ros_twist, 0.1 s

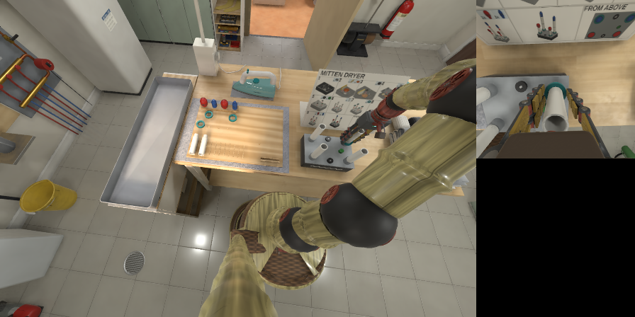R 459 -339 104, 0 0 -100, -5 -100 0, 49. Base. Camera 34 191 797, 38 3 -92, 6 -100 0

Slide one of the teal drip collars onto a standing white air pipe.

twist: {linear: {x: 0.000, y: 0.000, z: 0.000}, angular: {x: 0.00, y: 0.00, z: 0.00}}
gripper: {position: 0.063}
cmd_vel: {linear: {x: 0.000, y: 0.000}, angular: {z: 0.00}}
